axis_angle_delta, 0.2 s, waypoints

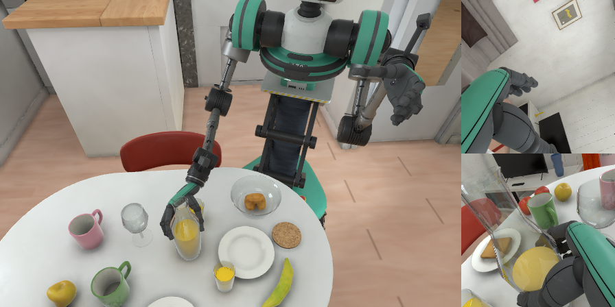R 733 -175 804, 67 50 -56, 60 -80 1, 71, tips 16 5 125, 21 90 126, 4 91 125, -13 89 122, -27 88 109. L 568 192 1251, 70 -70 15, -71 -70 5, 96, tips 15 12 123, 21 -106 124, 4 -106 125, -13 -107 122, -28 -104 102. Camera 1109 88 1546, -67 -23 -70, -33 94 0

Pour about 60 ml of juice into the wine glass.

right position: 0.0 -0.1 1.1; rotation: 0.97 0.24 -0.02 0.2; gripper: 5.6; thumb: 0.3 4.9 -1.1; index: -0.1 -2.6 -0.2; middle: 0.0 -1.3 -0.2; ring: 0.0 -0.6 0.0; little: 0.0 0.0 -0.1
left position: 0.0 0.0 0.0
